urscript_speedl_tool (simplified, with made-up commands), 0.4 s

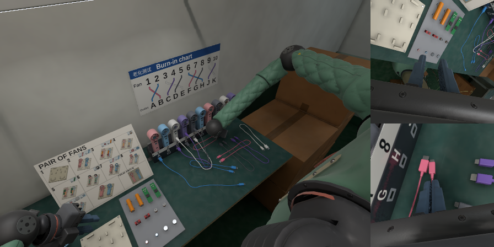R 176 821 820, 29 79 54, 88 1 -47, 2. L -324 588 217, 31 87 39, 54 -50 68, 24. Base. Camera 842, -4 66 75, 100 5 0

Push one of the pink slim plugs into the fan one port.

right: speedl(in_tool([0.033, 0.079, 0.020, -0.60, 0.00, 0.77]), a=5)
right: rq_move(255)
left: speedl(in_tool([0.000, 0.000, 0.000, 0.00, 0.00, 0.00]), a=5)
left: rq_move(199)
set_base([0.000, 0.000, 0.000])
